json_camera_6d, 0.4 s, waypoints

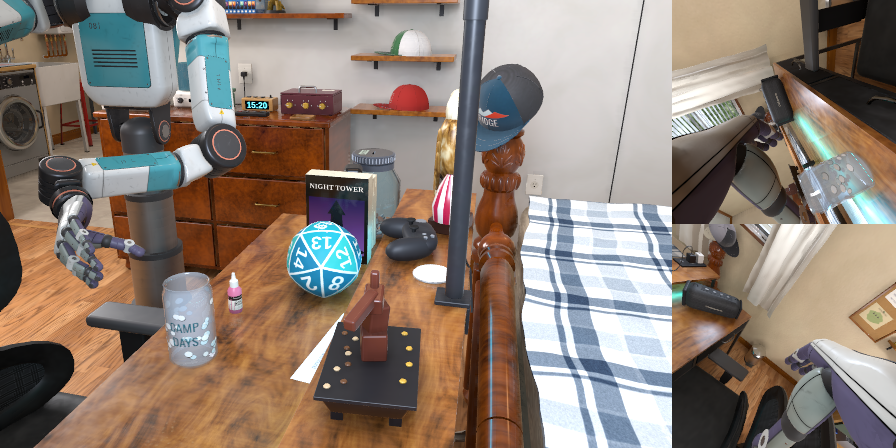R -597 -230 761, 0 94 35, -25 34 -91, 93, tips 15 -10 122, 21 103 119, 4 105 123, -13 105 119, -28 101 98. L -346 64 888, 88 47 -7, 25 -33 91, 93, tips 14 10 122, 21 -104 119, 4 -105 123, -12 -106 120, -28 -101 99. Camera 515, 0 -94 -34
{"right": {"position": [-0.597, -0.230, 0.761], "rotation": [0.968, 0.084, -0.237, -0.251, 0.335, -0.908], "gripper": 0.093, "thumb": [0.015, -0.010, 0.122], "index": [0.021, 0.103, 0.119], "middle": [0.004, 0.105, 0.123], "ring": [-0.013, 0.105, 0.119], "little": [-0.028, 0.101, 0.098]}, "left": {"position": [-0.346, 0.064, 0.888], "rotation": [-0.408, 0.816, 0.409, 0.249, -0.332, 0.910], "gripper": 0.093, "thumb": [0.014, 0.010, 0.122], "index": [0.021, -0.104, 0.119], "middle": [0.004, -0.105, 0.123], "ring": [-0.012, -0.106, 0.120], "little": [-0.028, -0.101, 0.099]}}

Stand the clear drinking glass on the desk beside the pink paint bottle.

{"done": true}
